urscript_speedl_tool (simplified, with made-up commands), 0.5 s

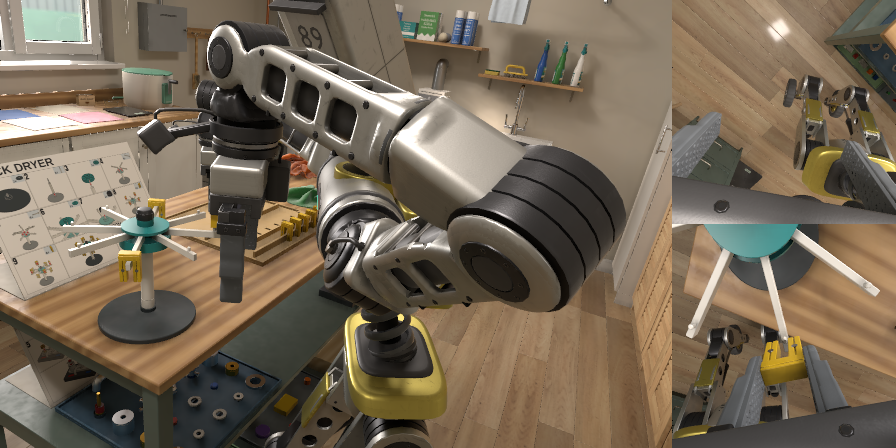R -207 355 932, 0 100 0, -16 0 99, 35. L -75 243 470, 0 100 0, -4 0 100, 110. Base. Camera 631, 4 37 93, 99 -11 0

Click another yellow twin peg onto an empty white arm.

right: speedl(in_tool([0.002, 0.003, 0.071, 0.00, 0.00, -0.02]), a=5)
right: rq_move(196)
left: speedl(in_tool([0.000, 0.000, 0.000, 0.00, 0.00, 0.00]), a=5)
left: rq_move(0)
set_base([0.000, 0.000, 0.000])
